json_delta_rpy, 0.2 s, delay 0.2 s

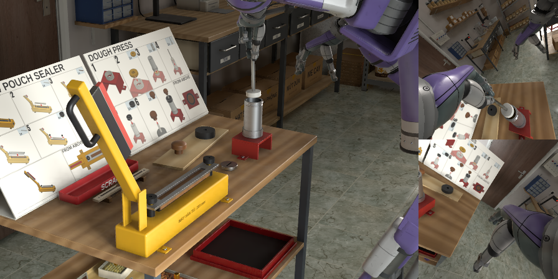R 372 -196 174, 0 0 -100, 100 0 0, 96, tips 15 -12 123, 21 106 124, 4 106 125, -13 107 122. L 427 73 278, 7 -9 -99, -64 76 -11, 0, tips 17 -40 124, 23 -53 125, 6 -54 126, -10 -43 56. Base. Camera -506 1616 737, 53 -77 -36, -82 -57 1

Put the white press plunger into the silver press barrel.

{"left": {"position": {"x": 0.1, "y": 0.1, "z": -6.5}}}
